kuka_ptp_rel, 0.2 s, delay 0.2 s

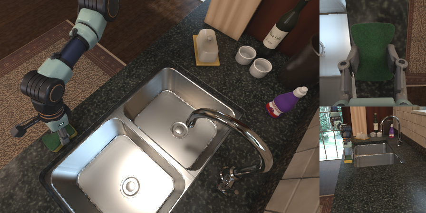R joints 69 -9 99 -7 -71 22, 104 -348 238, 0 -35 -94, -100 -1 0, 46. Torso joints 501. Base. Camera 468 -247 836, -28 33 -90, 74 67 2

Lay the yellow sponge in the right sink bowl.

PTP_REL {A1 -3.10, A2 -4.54, A3 3.65, A4 -1.06, A5 0.40, A6 3.39}
GRIP(44.9)
